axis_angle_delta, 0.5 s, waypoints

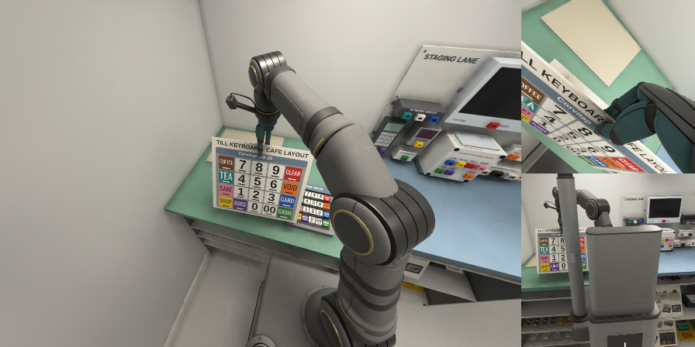R 377 276 285, -50 1 -87, 87 -1 -50, 0, tips 13 33 104, 18 42 105, 4 44 105. Base. Camera 14 181 637, 62 16 -77, 26 -97 0

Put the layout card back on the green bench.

position: 0.0 -0.1 0.1; rotation: 0.84 0.48 -0.25 0.1; gripper: 0.1; thumb: 0.6 3.0 -1.7; index: -0.3 -2.1 -1.2; middle: 0.0 -0.8 -0.4
base: 0.2 6.2 0.0
